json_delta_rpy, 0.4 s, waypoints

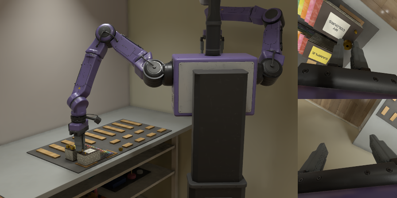R 483 -76 461, 0 0 -100, 0 100 0, 94. L 69 583 85, 0 1 -100, -96 29 0, 20. Base. Camera -1448 280 678, 97 -1 -24, -1 -100 -1

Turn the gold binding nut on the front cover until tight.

{"right": {"position": {"x": 0.1, "y": 1.1, "z": -0.1}}, "left": {"position": {"x": 0.1, "y": 0.1, "z": -2.2}, "rotation": {"roll": -0.3, "pitch": 0.1, "yaw": -59.1}, "grip": 0.10}}
